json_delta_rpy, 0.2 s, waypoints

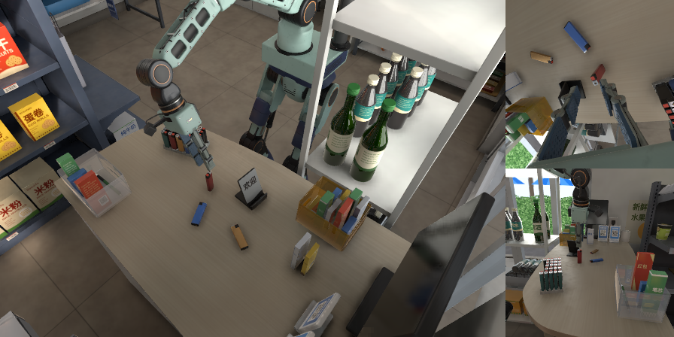R 659 130 132, -7 36 -93, -3 -93 -36, 40. Base. Camera 1054 640 866, -49 -40 -77, -64 77 0

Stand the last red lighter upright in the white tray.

{"arm": {"position": {"x": -0.6, "y": 2.2, "z": -0.4}, "rotation": {"roll": -9.1, "pitch": 2.4, "yaw": -18.0}}, "base": {"forward": 0.1, "left": 0.0, "turn_left": 0.0}}
